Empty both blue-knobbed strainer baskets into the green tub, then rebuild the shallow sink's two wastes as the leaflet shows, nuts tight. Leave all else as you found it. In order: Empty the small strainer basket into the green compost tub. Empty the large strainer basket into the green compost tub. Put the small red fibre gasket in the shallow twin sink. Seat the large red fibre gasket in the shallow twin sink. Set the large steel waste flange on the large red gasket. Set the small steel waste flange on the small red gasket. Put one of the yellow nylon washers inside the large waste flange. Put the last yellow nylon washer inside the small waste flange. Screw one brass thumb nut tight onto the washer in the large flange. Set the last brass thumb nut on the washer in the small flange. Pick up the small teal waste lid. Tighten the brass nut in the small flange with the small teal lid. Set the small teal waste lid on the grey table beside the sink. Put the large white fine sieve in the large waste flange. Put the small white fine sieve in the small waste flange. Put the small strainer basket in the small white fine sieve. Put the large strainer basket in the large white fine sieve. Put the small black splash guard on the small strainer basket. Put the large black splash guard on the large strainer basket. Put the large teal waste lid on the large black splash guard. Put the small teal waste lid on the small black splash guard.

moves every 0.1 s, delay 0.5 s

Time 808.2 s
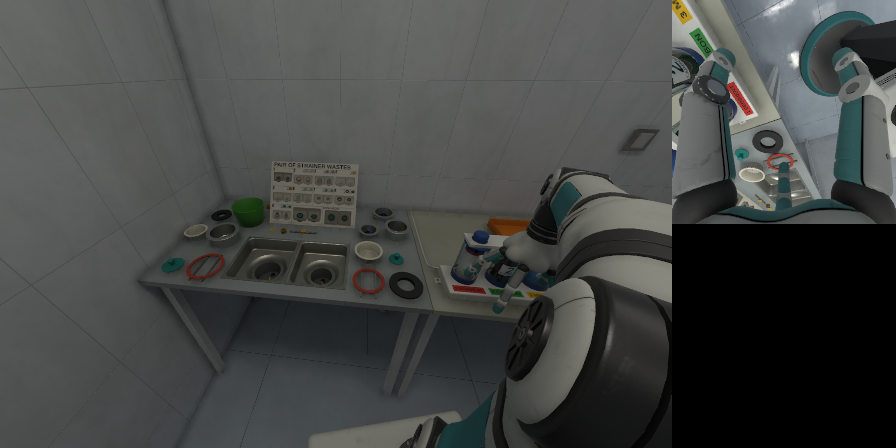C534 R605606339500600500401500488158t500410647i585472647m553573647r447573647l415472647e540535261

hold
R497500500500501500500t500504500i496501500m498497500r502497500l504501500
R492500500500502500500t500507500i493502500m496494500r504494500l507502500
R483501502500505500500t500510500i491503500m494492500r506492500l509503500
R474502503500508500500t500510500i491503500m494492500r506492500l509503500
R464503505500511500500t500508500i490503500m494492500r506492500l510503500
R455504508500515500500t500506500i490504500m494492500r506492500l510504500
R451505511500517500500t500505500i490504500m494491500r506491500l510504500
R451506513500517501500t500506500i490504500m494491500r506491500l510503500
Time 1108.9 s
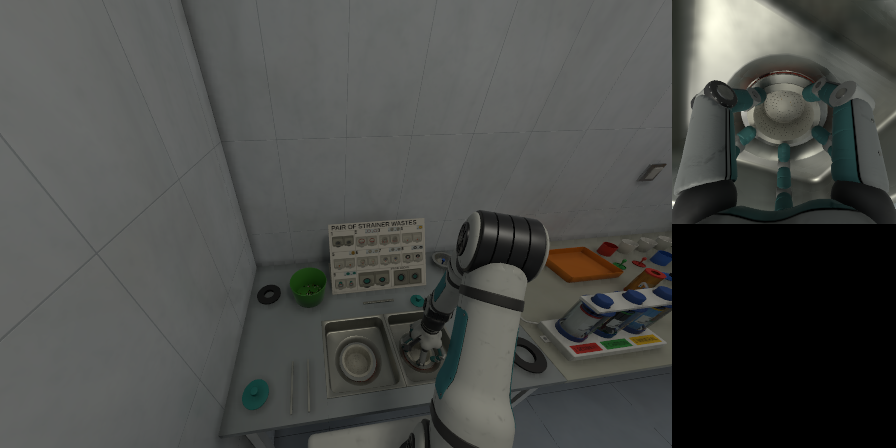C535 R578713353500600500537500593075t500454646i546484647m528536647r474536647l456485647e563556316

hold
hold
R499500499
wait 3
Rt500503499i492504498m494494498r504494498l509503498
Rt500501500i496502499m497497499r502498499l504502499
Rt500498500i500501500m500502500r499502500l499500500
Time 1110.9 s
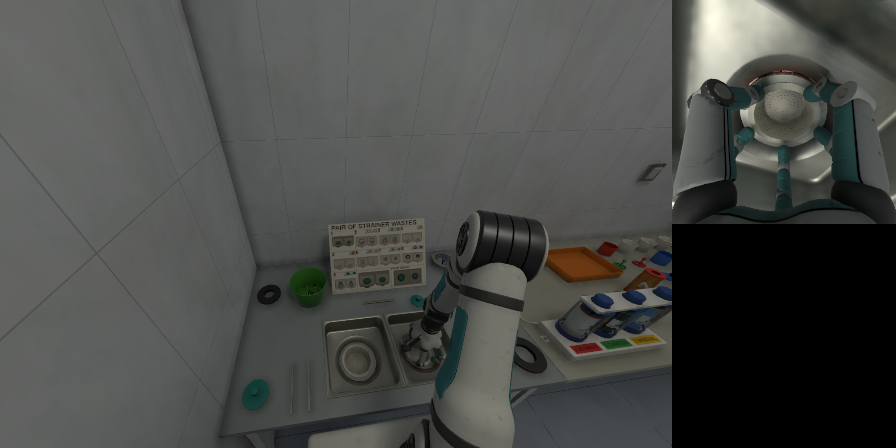C535 R578713354500600500537500593082t500451646i546485647m529540647r471539646l454485647e563556317

R500494499
R500488499
R500478499
R501470500
R505462505
R512459511t500501500i498500500m499499500r501499500l502501500
R522466521t500505500i495501500m497496500r503496500l505502500
R530477528t500508500i492502500m495493500r505493500l508503500
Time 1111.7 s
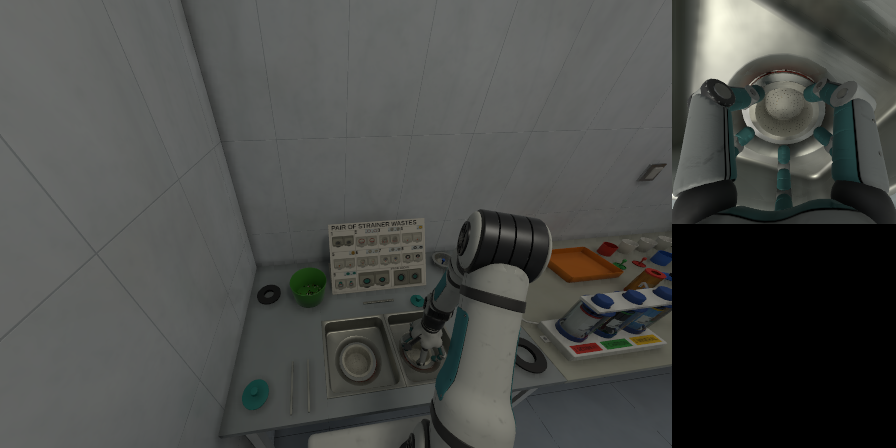C535 R578710354500600500537500593082t500451646i546485647m529540647r471539646l454485647e562554315

R534485533t500510500i490503500m493491500r506491500l510503500
R536489535t500511500i489504500m493491500r507491500l511503500
R536490534t500511500i489504500m493491500r507491500l511503500
R536490534t500511500i489504500m493490500r507491500l511504500
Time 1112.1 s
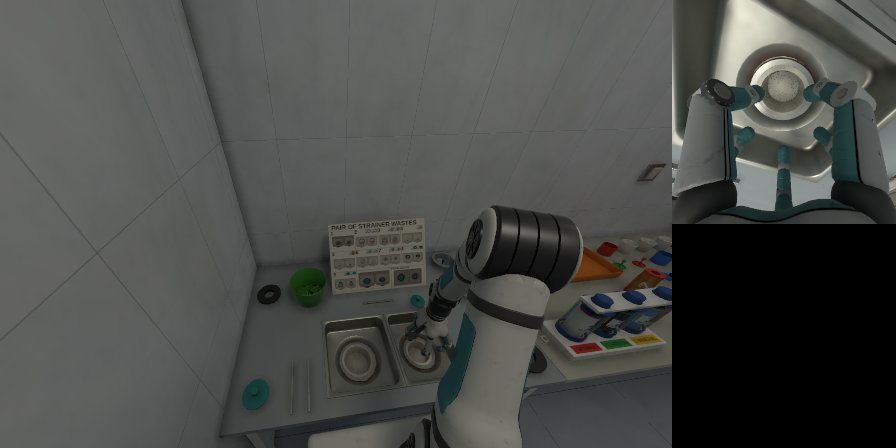C535 R580695356500600500537500593082t500451646i546485647m529539647r471539646l454485647e559547304

R536490534t500511500i489504500m493490500r507490500l511504500
R535490534t500511500i488504500m493490500r507490500l512504500
R535490534t500506500i494502499m496495499r504495499l506502499
R535490534t500504498i493502497m496494497r504495497l507502497
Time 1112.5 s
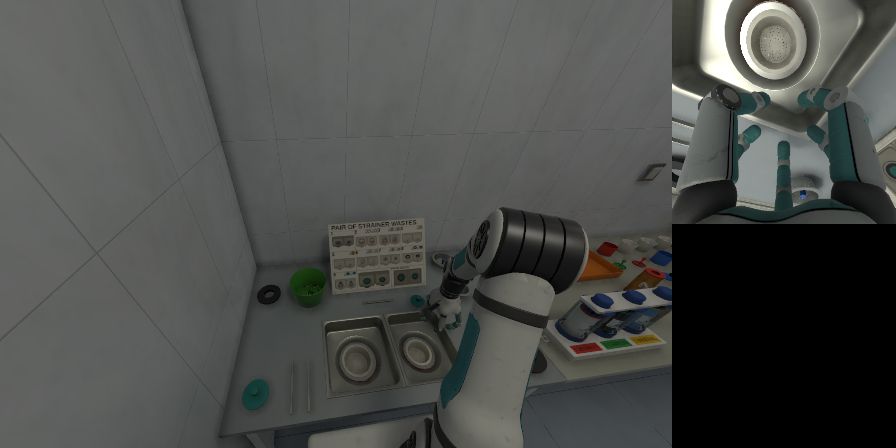C535 R594687370499600500537501593060t500462646i536488647m522531647r477531647l464488647e564550308

R535490533t500501500i498500500m499498500r501499500l502501500
R533491531t500504501i497501501m498497501r502497501l503501501
R527494526t500503501r501498501
R520497520t500501499i497501499m498498499r501498499l503501499
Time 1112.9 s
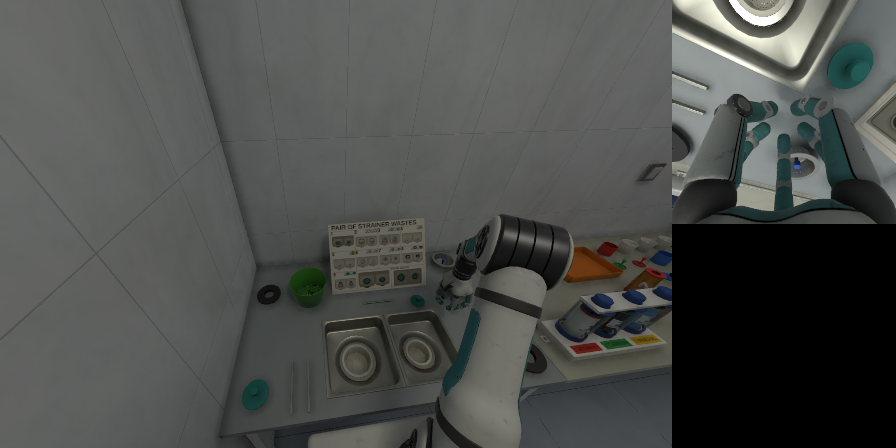C535 R610683386499600499537501593032t500476647i523493647m514520647r486520647l477493647e571558315

R511501511t500501500i499500500m499499500r501499500l501500500
R504505504
R501504501
hold
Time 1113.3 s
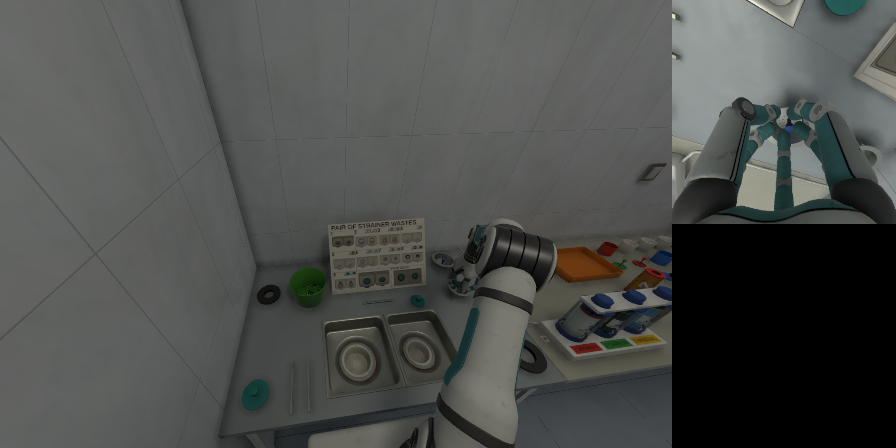C535 R626679401499600499537501593023t500480646i518494646m511515647r488516646l482494647e579570323

hold
hold
hold
hold
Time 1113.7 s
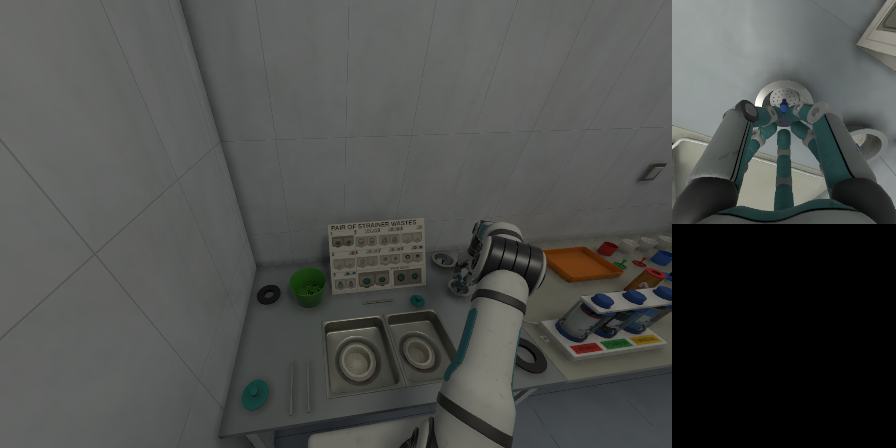C535 R631680406499600499537501593019t500483647i517494647m510514647r490514646l483495647e582578327

hold
hold
R499498499
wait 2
R499499499
R499500499
R499503498
